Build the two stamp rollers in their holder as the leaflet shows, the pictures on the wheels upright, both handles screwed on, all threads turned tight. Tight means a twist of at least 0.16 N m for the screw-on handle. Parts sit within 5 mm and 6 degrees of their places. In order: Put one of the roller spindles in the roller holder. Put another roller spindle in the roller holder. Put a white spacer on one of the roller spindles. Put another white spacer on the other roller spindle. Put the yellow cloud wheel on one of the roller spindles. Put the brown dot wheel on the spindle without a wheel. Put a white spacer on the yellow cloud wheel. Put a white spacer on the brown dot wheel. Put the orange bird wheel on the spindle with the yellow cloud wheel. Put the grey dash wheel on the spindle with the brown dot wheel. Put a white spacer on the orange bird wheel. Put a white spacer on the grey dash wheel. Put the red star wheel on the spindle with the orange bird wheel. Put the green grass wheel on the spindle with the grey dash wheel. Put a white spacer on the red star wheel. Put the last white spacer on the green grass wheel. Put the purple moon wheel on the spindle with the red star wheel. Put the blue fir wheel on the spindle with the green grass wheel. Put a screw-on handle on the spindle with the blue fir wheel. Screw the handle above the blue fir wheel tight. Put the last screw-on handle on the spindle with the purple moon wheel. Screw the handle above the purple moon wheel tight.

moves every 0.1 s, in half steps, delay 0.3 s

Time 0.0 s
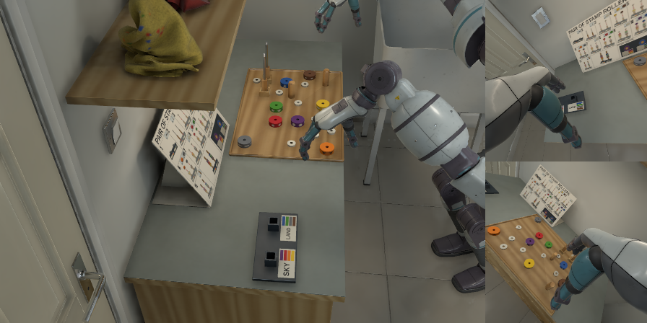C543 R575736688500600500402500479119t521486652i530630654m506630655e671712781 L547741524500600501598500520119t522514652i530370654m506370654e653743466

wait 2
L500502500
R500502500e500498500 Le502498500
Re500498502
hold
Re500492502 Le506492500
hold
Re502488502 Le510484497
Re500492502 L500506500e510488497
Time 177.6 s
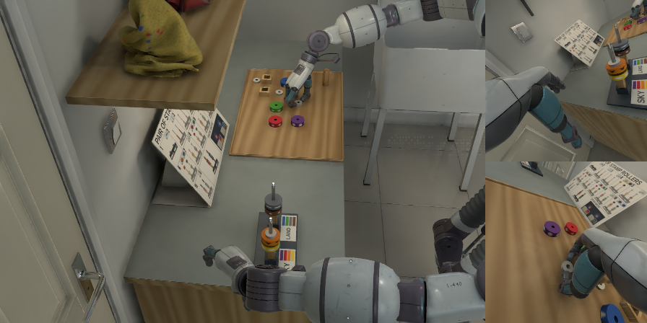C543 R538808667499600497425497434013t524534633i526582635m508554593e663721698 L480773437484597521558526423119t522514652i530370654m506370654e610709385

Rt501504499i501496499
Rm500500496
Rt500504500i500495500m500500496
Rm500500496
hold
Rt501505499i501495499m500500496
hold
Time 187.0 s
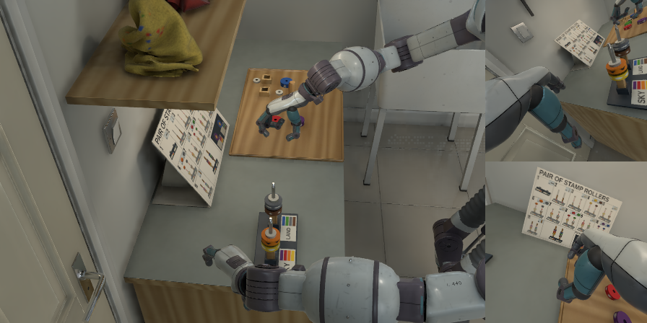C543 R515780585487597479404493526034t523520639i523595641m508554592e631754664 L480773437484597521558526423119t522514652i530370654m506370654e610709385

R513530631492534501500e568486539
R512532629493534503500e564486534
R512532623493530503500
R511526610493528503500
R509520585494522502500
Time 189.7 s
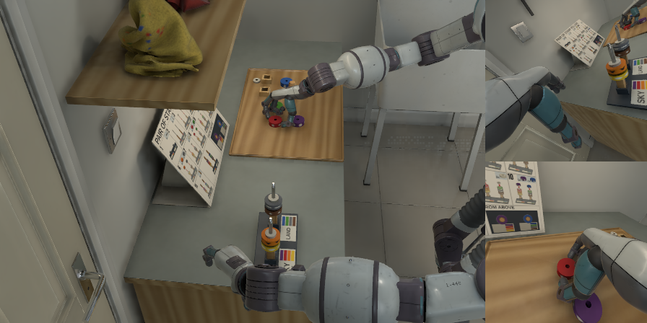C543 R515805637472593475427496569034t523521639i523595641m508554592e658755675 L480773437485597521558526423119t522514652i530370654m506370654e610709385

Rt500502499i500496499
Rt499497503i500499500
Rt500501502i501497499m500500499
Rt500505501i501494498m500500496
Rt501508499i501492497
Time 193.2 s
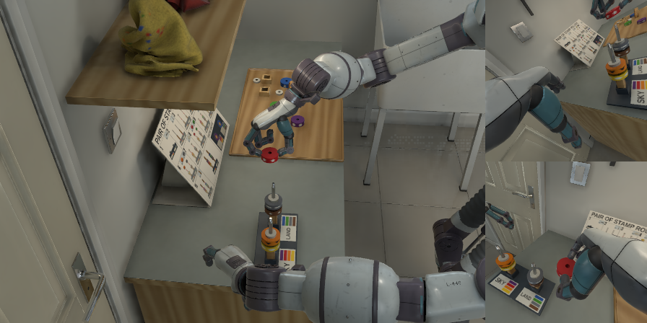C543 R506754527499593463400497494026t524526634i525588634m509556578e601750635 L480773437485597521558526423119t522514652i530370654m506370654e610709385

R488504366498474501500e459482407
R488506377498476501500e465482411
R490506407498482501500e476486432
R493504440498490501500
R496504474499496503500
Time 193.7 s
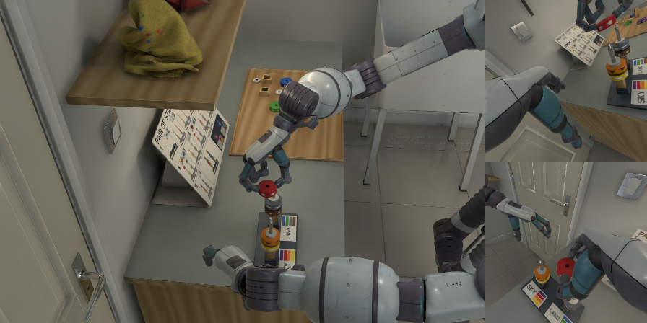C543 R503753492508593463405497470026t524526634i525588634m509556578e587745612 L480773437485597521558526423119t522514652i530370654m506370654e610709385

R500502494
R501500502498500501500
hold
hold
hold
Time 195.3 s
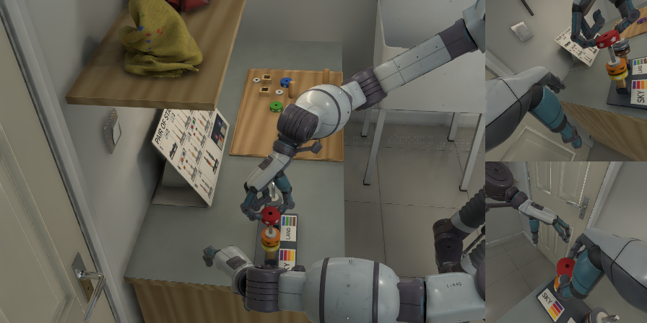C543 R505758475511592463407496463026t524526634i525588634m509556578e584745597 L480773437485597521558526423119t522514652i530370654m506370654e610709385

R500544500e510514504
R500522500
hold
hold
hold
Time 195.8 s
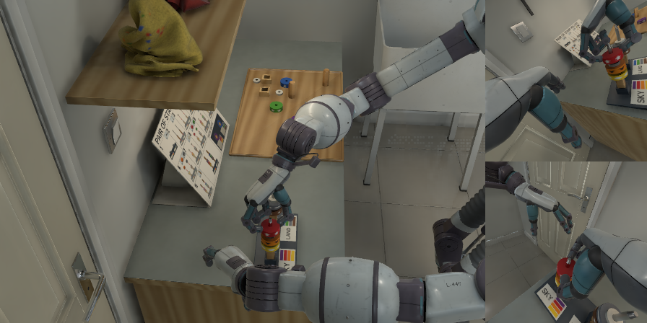C543 R505770475512592463407497463025t524526634i525588635m509556578e588749597 L480773437485597521558526423119t522514652i530370654m506370654e610709385

Rt500506498i501493498
Rt500502499i500497499
R500498500t500499500i500501500
hold
Rt500499500
Rt500499500i500501500
Rt500496501i500503500
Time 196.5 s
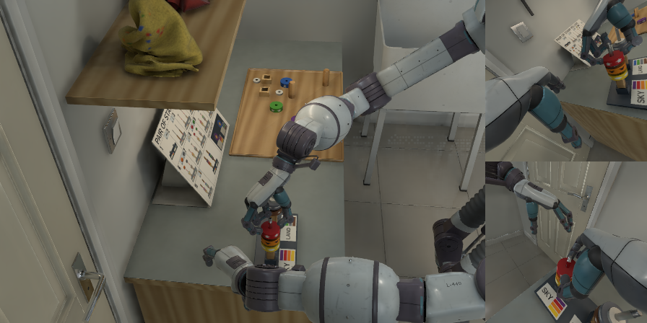C543 R505771475511592463407497463026t523526634i525589635m509556578e588750597 L480773437485597521558526423119t522514652i530370654m506370654e610709385

Rt501492507i498505505m500499504
Rt499494506i498506506m500498509
Rt498499504i499504505m500499510
Rt498502500i500501501m500499509
Rm500500506
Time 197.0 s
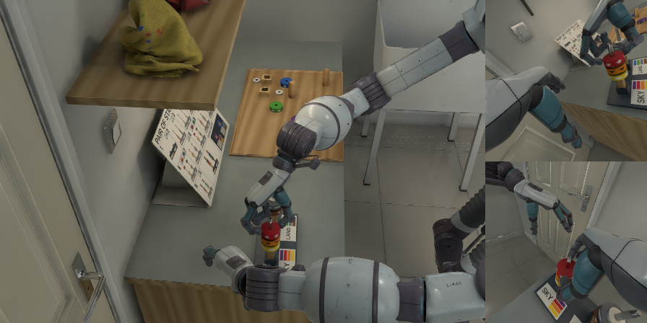C543 R505771475511592463407497463032t523521636i524592636m509556579e588750597 L480773437485597521558526423119t522514652i530370654m506370654e610709385

R501496502t500501499m500500504
R499476507t502500499
R496452521500502500500
R498440557500506500500t501500500m500500501
R501448597500512500500
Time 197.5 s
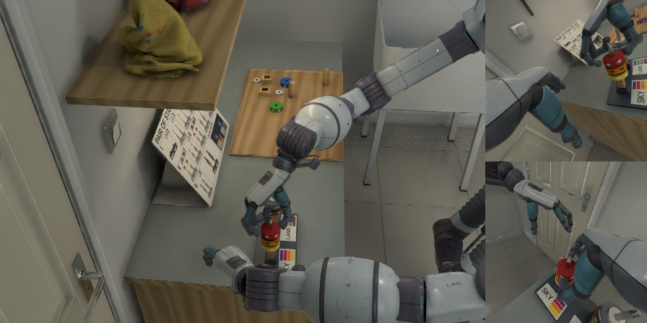C543 R505771475511592463407497463034t522520640i523596641m509554592e588750597 L480773437485597521558526423119t522514652i530370654m506370654e610709385

R507472627500516500500e525506598
R512496640500518500500e541514609
R514514644499520498500e551520609
R516522643501522497500e560522603
R515524641502524499500e565518599
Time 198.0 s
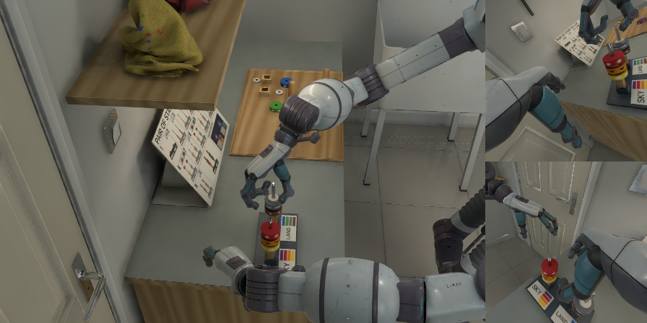C543 R505759492508592462405496470034t523520639i523596641m509554593e589748610 L480773437485597521558526423119t522514652i530370654m506370654e610709385

R515524641502524499500e568514595
R515528641502524499500e571512592
R515530641501524497500e573508589
R514530639500522500500e576502585
R512530640500522500500e577496583
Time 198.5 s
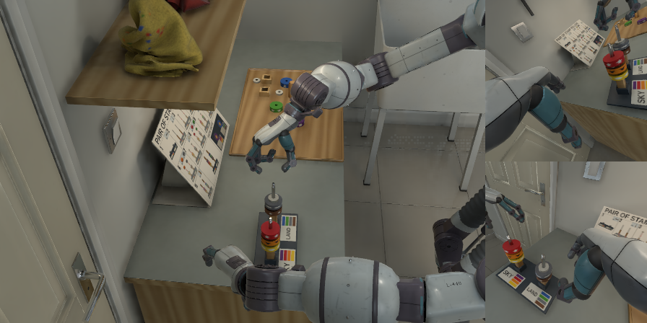C543 R508764528500592461401495490034t523520639i523596641m509554593e605753637 L480773437485597521558526423119t522514652i530370654m506370654e610709385

R514532639502522499500
R514530639502522499500
R514532639501522497500
R514532639500522500500e575480566
R514530639500524500500e574476564
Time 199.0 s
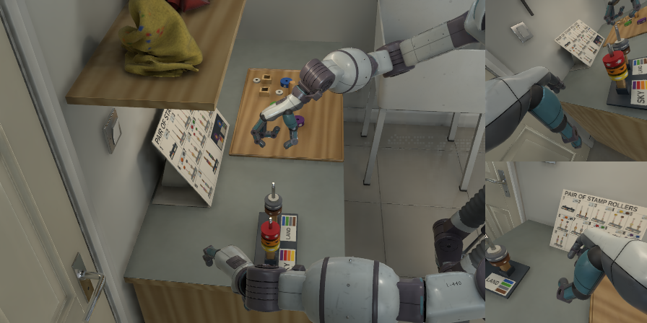C543 R511771564492592462401496510034t523520639i523596641m509554593e624754658 L480773437485597521558526423119t522514652i530370654m506370654e610709385

R514530639502524499500e572474559
R514530639502522499500e569474552
R514530637502522499500e567472548
R514532637500524500500e563470543
R514530637500524500500
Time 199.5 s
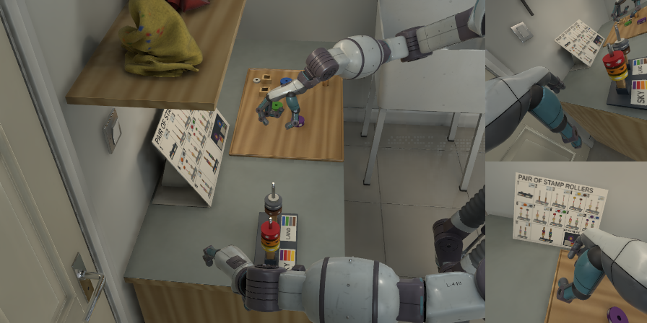C543 R515779600485592464405496530034t523520639i523596641m509554593e644749675 L480773437485597521558526423119t522514652i530370654m506370654e610709385

R514530639502522499500
R514530637503522501500
R514530633503522501500
R514528622500522500500e536474524
R510520591500516500500
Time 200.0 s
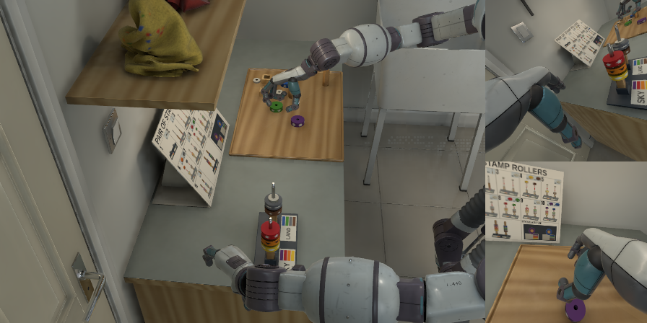C543 R518786635479592468412497548034t523520639i523596641m508554593e660741686 L480773437485597521558526423119t522514652i530370654m506370654e610709385

R506512560502510499500
R501506528
R499502509
hold
hold
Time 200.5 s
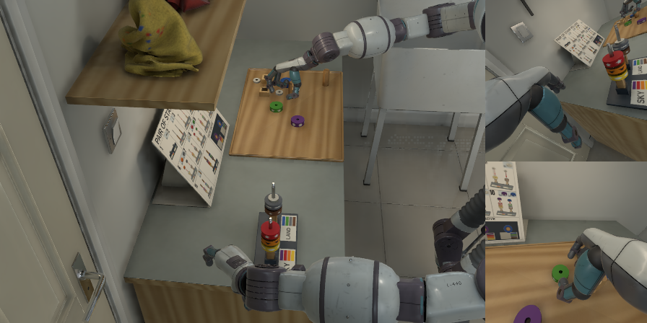C543 R521792662474592472420496560034t523520639i523596641m509554593e668736691 L480773437485597521558526423119t522514652i530370654m506370654e610709385

hold
hold
hold
R492516490
R484534483501502502500
R481550480
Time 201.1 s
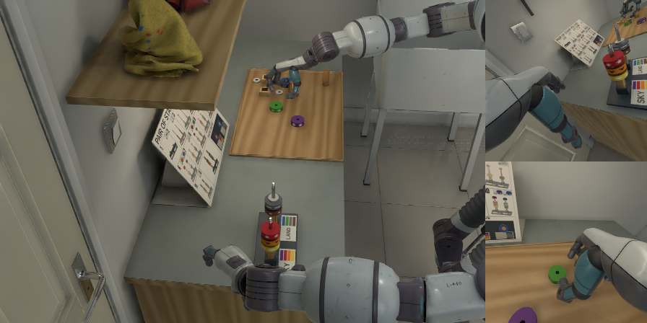C543 R521793663474593473421496561034t523520639i523596641m509554593e668736691 L480773437485597521558526423119t522514652i530370654m506370654e610709385

R484550483
R489540489
R497530497
R500516500
hold
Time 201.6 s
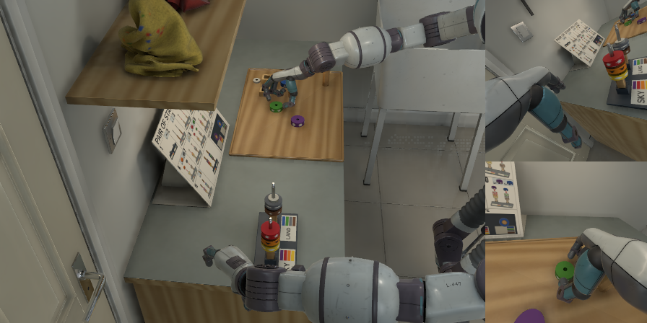C543 R517802660474593473421496561034t523520639i523596641m509554593e665743686 L480773437485597521558526423119t522514652i530370654m506370654e610709385

hold
hold
R500502500t501503494i501497495
Rt501505494i501495495
Ri501495496
Rt500503498i500496498
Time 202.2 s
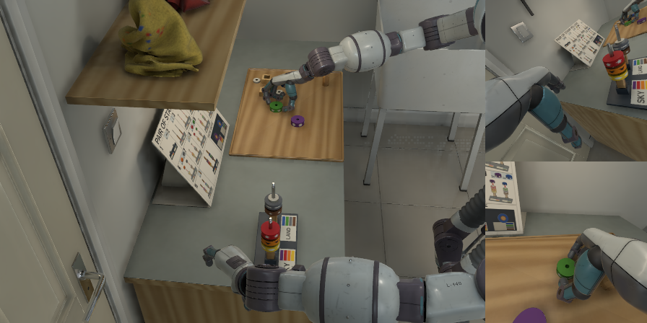C543 R517805660474593473421495561034t523520639i523596640m509554593e665745685 L480773437485597521558526423119t522514652i530370654m506370654e610709385

Ri500497499
Rt500498502
Rt500502502i501496499m500500497
Rt500505501i501493498m500499496
Rt500508500i501493498
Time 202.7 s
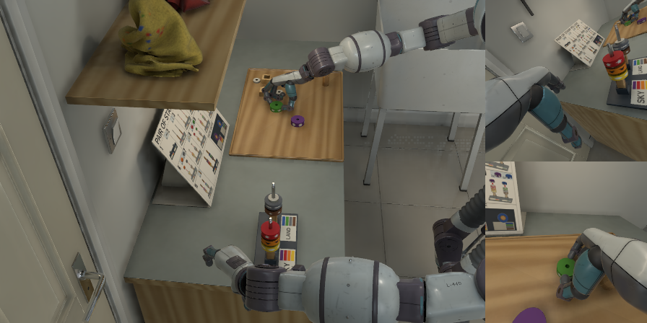C543 R517805660474593473421495561026t524525633i525590635m509554593e665745684 L480773437485597521558526423119t522514652i530370654m506370654e610709385

Rt501508497i501493498m500500496
Rm500500496
Rt501509495i501491498m500500496
Rm500500496
Rm500500496
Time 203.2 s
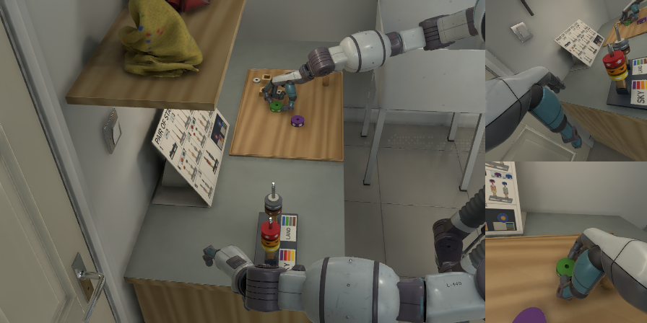C543 R517805660474593473421495561024t524526635i525588635m509554588e665745684 L480773437485597521558526423119t522514652i530370654m506370654e610709385

R500492500
R500478500t500508498m500500496
R500456494500498500500e497476514
R498438479500496500500e492472518
R494432448500490500500t500508497m500502499
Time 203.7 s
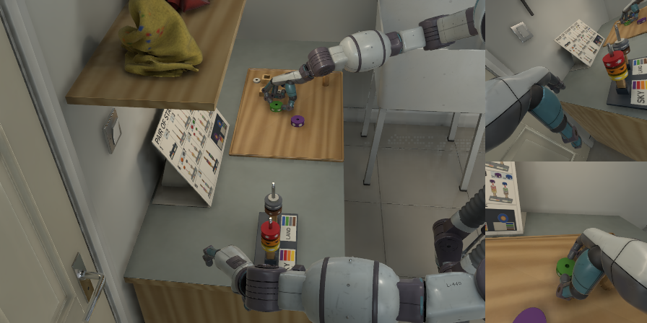C543 R517804660473593473421495561024t525527633i525588635m509554582e665745685 L480773437485597521558526423119t522514652i530370654m506370654e610709385

R491446406499480498500
R487452375497474499500
R487458365500472500500
R488462362500470500500e449514476
R487464365500470500500e444512474
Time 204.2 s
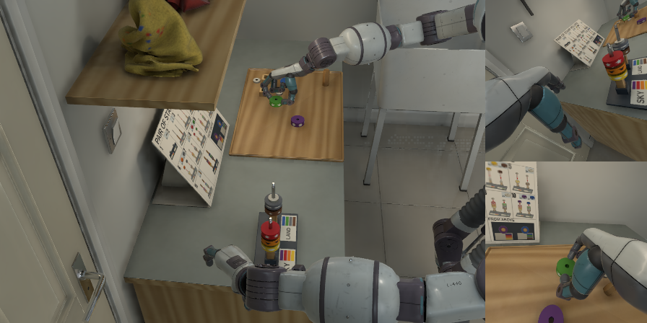C543 R516790646476593471416495554025t525527634i525588635m509556579e662741687 L480773437485597521558526423119t522514652i530370654m506370654e610709385

R486462367498472501500e439514469
R489464364497472499500e436518461
R487462365497472499500e430516457
R486458363498472501500e427514454
R488464362500472500500e425514449
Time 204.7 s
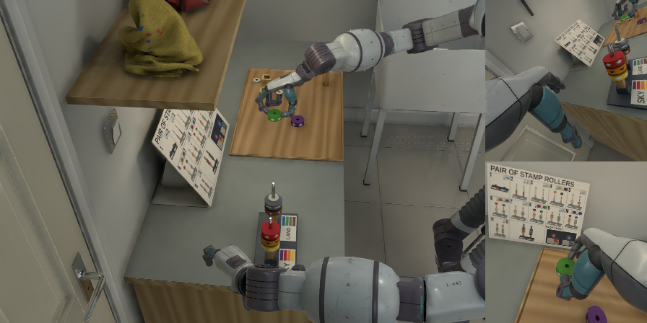C543 R513781611484593466405495531025t525527634i525588635m509556579e649745680 L480773437485597521558526423119t522514652i530370654m506370654e610709385

R486462363500472500500e422510443
R485460365498472501500e421506440
R487462365498472501500
R489466364499470498500
R486460363500472500500
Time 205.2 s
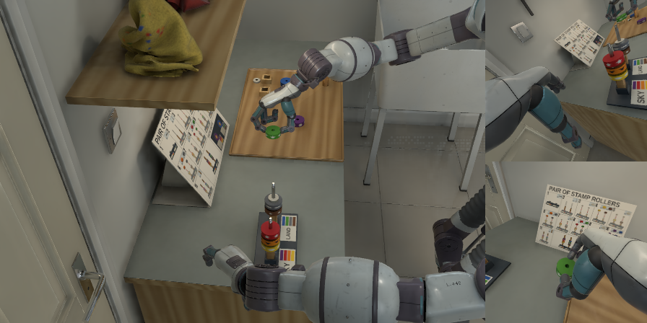C543 R510771576493593463400495507025t525527634i525588635m509556579e630749667 L480772437485597521558526423119t522514652i530370654m506370654e610709385

R487460365500472500500
R488464362498472501500e420486421
R486464367498472501500
R487464374498474501500
R491470394500478500500
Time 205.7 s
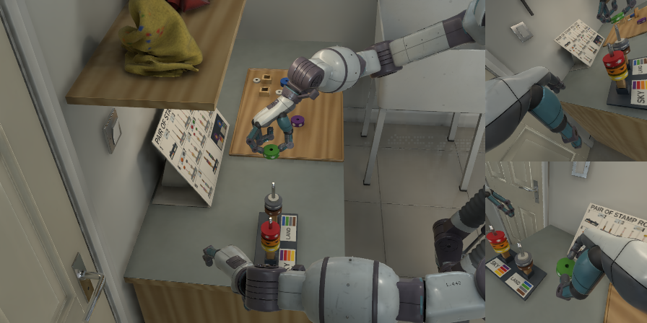C543 R507762541503593463402496482025t525527634i525588635m509556579e609749649 L480773437485597521558526423119t522514652i530370654m506370654e610709385

R493478425500486500500
R496488458498492501500
R498494486
hold
hold
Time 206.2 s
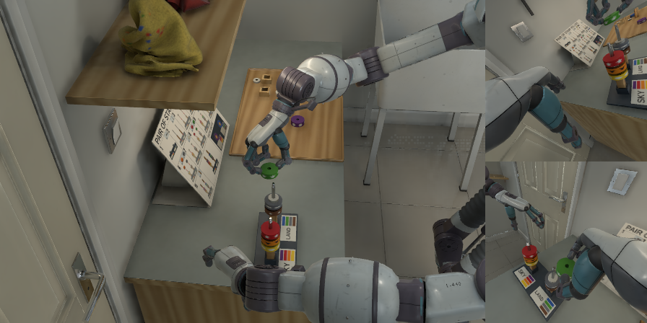C543 R505755514510593464407496464025t525527634i525588635m509556579e593745630 L480773437485597521558526423119t522514652i530370654m506370654e610709385

R500500500
hold
hold
hold
hold
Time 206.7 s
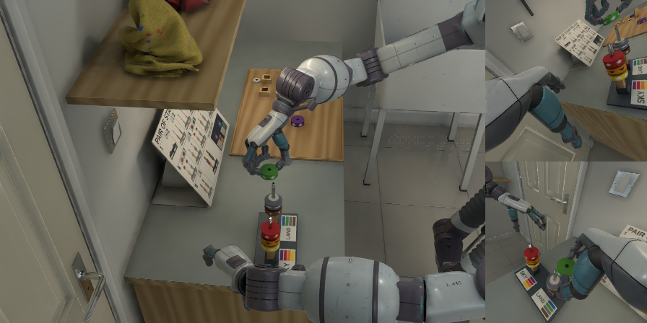C543 R505754514510592463407495463025t525527634i525588635m509556579e592745628 L480773437485597521558526423119t522514652i530370654m506370654e610709385

R506504484
R515510468
R517516467
R511518478
R505520491
R501528497
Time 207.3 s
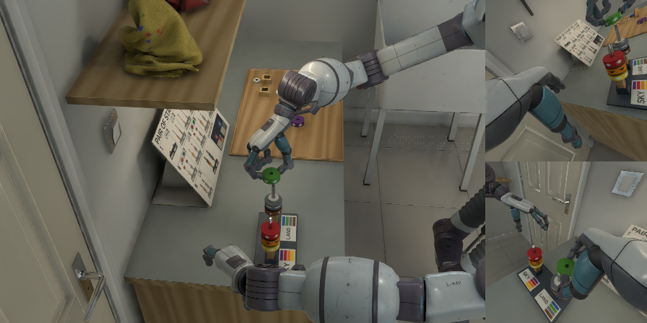C543 R507755510510592463407495463025t525527634i525588635m509556579e592746626 L480773437485597521558526423119t522514652i530370654m506370654e610709385

R501546502
R500562500e519520503
R500558500e517518504
R500542500e513512501
R500522500
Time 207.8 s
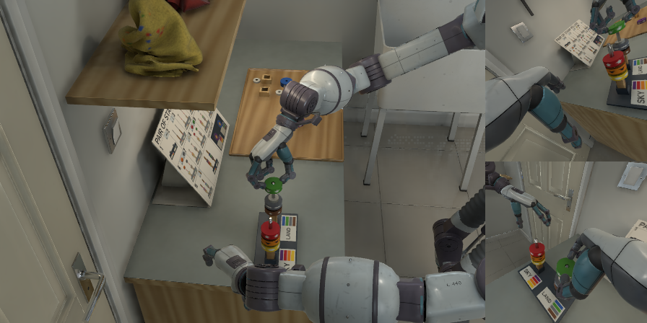C543 R508764508510592463407495463025t525527634i525588635m509556579e594749625 L480773437485597521558526423119t522514652i530370654m506370654e610709385

R500508500
hold
hold
Rt500506498i501493499
Rt500502499i500498499
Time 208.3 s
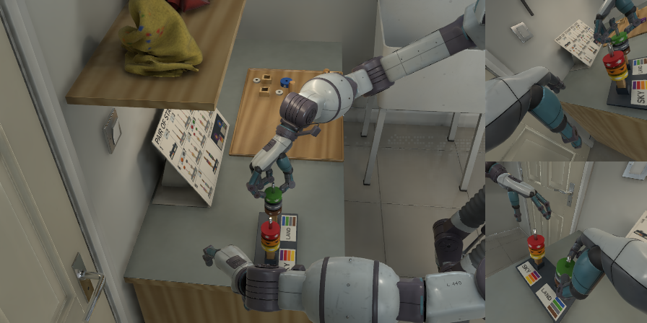C543 R508771508510592463407495463025t525527634i525588635m509556579e597751625 L480773437485597521558526423119t522514652i530370654m506370654e610709385

R500498500t500499500i500500499
Ri500500499
Rt500498500i500501500
hold
Rt500497501i500503500
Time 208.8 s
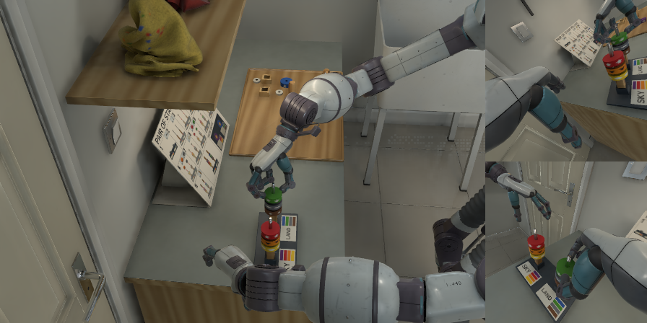C543 R508771508510592463407495463026t525526634i525590635m509556579e597752625 L480773437485597521558526423119t522514652i530370654m506370654e610709385

Rt500494506i499505505m500499504
Rt497496505i498505506m500500507
Rt498498503m500500507
Rt499500501m500500507
Rm500499506
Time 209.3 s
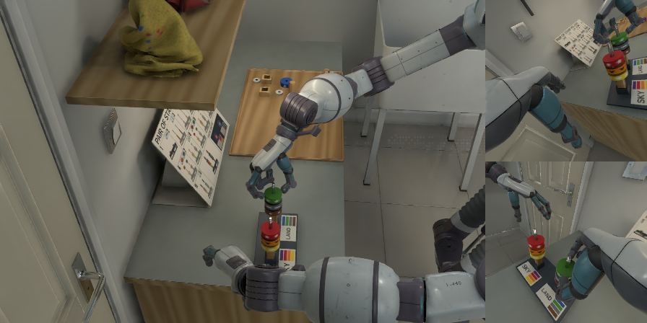C543 R508771508510592463407495463033t524521637i524594638m509555581e597752625 L480773437485597521558526423119t522514652i530370654m506370654e610709385

R501496502m500499506
R499476507i500500499
R497456519500502500500
R498448553502510499500
R501462592505520496500
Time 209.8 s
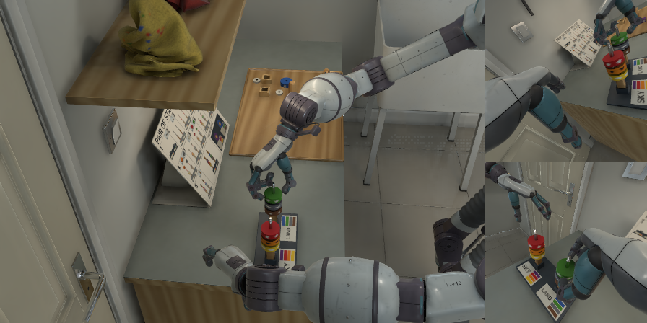C543 R508770508510592463407495463034t523520639i523596641m509554592e597751625 L480773437485597521558526423119t522514652i530370654m506370654e610709385

R507488621507530495500
R512512629508534494500e545502577
R513526631508538494500e551504576
R513528631508538494500e553502571
R513528631510538494500e555502564
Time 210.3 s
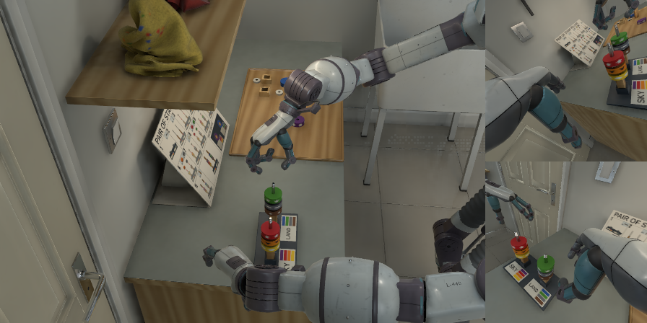C543 R508762527506593464402498478034t523520639i523596640m509554593e600749635 L480773437485597521558526423119t522514652i530370654m506370654e610709385

R513528631510538494500e553498560
R511528632510538494500e552496558
R511530632510538494500e551494555
R513530631510538494500e549492551
R513530631510538494500
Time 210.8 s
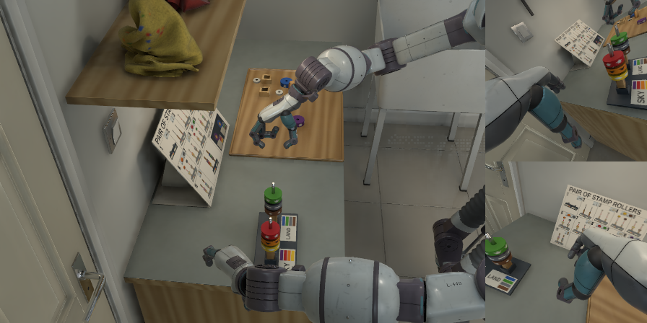C543 R511769561499595470401503512034t523520639i523596640m509554593e614750653 L480773437485597521558526423119t522514652i530370654m506370654e610709385

R511528632510538494500
R511528632510538494500
R511530632510538494500e540486540
R511530632510538494500e538482539
R511528632510538494500e536484535
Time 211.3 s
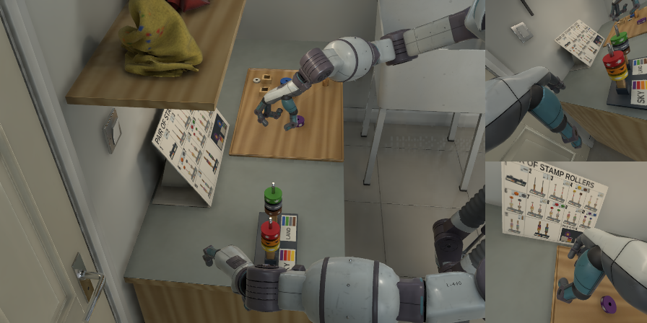C543 R514776594495597478410505544034t523520639i523596640m509554593e627748666 L480773437485597521558526423119t522514652i530370654m506370654e610709385

R511528632510538494500e534486529
R511530632510538494500e530488525
R511530632510538494500e524488522
R511530632510538494500e521488519
R510528630511538495500e516490517
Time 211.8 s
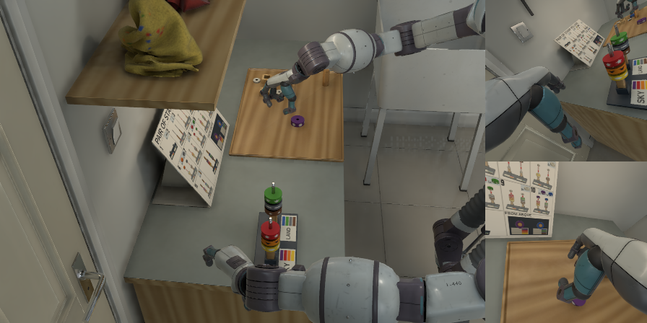C543 R517783628494599487430505571034t523520639i523596640m509554593e637745675 L480773437485597521558526423119t522514652i530370654m506370654e610709385

R509526631511538495500e512490512
R510528630510538494500e508492508
R510526624508536494500e502492506
R510524613509534496500e497494503
R507520586507526497500
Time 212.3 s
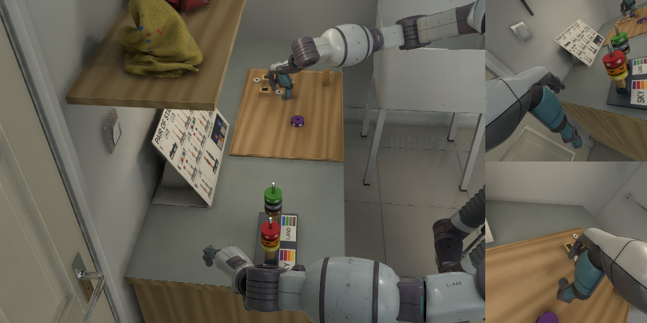C543 R520790662497600496457502590035t523520639i523596640m509554593e642742680 L480773437485597521558526423119t522514652i530370654m506370654e610709385

R503510555506516498500
R503506527
hold
R500500500
hold
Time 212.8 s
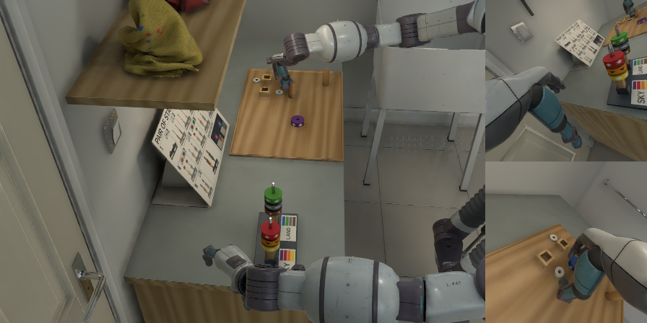C543 R522794684499600501478499598035t523520639i523596640m509554593e642740681 L480773437485597521558526423119t522514652i530370654m506370654e610709385

hold
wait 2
R498520501t501504494i501496495
R499540503t501507494i502493495
R501554502t501510495i502490496
R499550503t500500501i500499500
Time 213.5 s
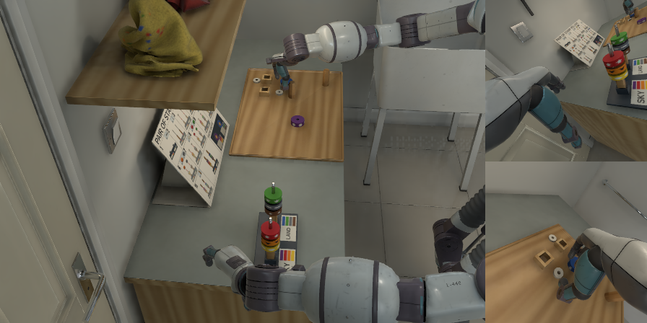C543 R522795684499600502478498598035t523520639i523596640m509554593e642740681 L480773437485597521558526423119t522514652i530370654m506370654e610709385

R500542500t500502499i500498499m500500497
R500532500t500497499i500498499m500500501
R500516500t500501498m500500501
Rt500503500e498496501
Rt500502500
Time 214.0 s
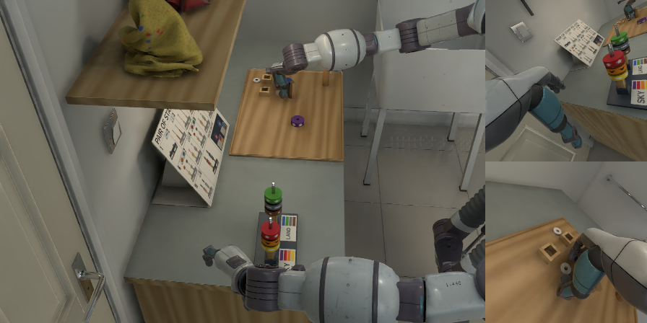C543 R521806685500600502478498598025t524526635i525589636m509554592e642744678 L480773437485597521558526423119t522514652i530370654m506370654e610709385

Rt501505499i501496499m500500496
Rt501508498i501492498
hold
R500500500m500500496
R500500500t500502500i500498500m500500496
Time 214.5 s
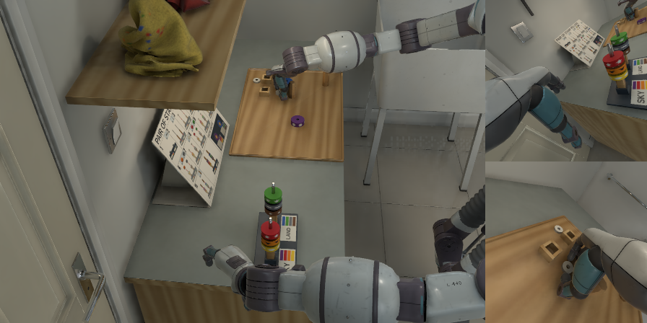C543 R521808685499600502478498598020t524529633i525585634m509554593e642744678 L480773437485597521558526423119t522514652i530370654m506370654e610709386

R500502500502502499500m500500496
Rt500503500i501496500m500500496
R500504500500500500500t500504500m500500496
R500504500i501495499m500500496
Rt500504499m500500496
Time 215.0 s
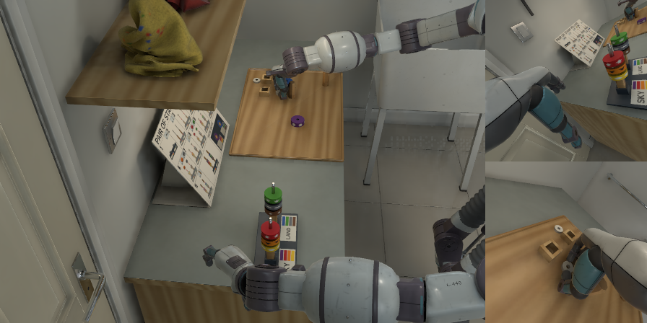C543 R522808685500600502479498598011t525535632i526580634m509554586e642744678 L480773437485597521558526423119t522514652i530370654m506370654e610709385

Ri500495499m500501497
hold
hold
R500496500
R500480500
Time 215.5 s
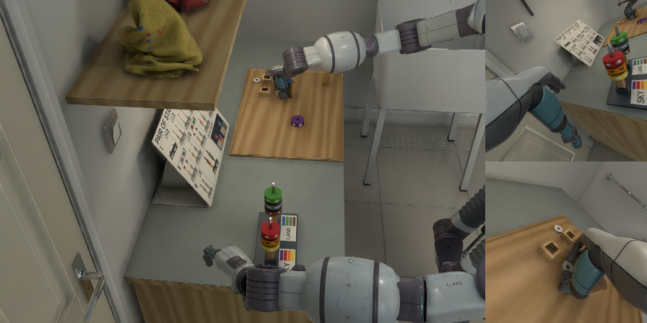C543 R522808685499600502479498598011t525536632i526579634m509555580e642744678 L480773437485597521558526423119t522514652i530370654m506370654e610709386

R499458492500498500500t500505499i501494498
R498436479500496500500
R496432448500488500500e493484509
R491442406500476500500e488492503
R487458375499468498500e482502492
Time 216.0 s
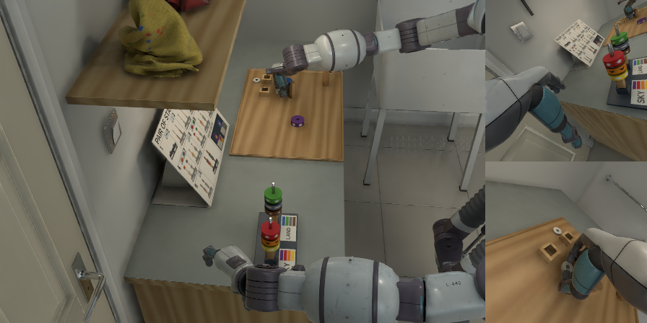C543 R521804684499600502478498598011t525536633i526579635m509555579e642743679 L480773437485597521558526423119t522514652i530370654m506370654e610709385

R486464363499466498500e475508482
R485464364500466500500e471508477
R486466363500466500500e468510474
R488468362497466499500e462512470
R486466363497466499500e457512468
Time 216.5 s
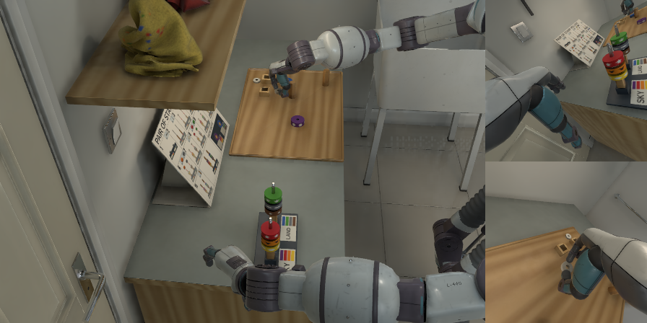C543 R519790661499600503459497591011t525536633i526579635m509555579e639742678 L480773437485597521558526423119t522514652i530370654m506370654e610709385

R486464361497466499500e452510463
R486464363499466498500e449510461
R486464363500466500500e447508457
R486468363500466500500e446506453
R486466363498466501500e444504448
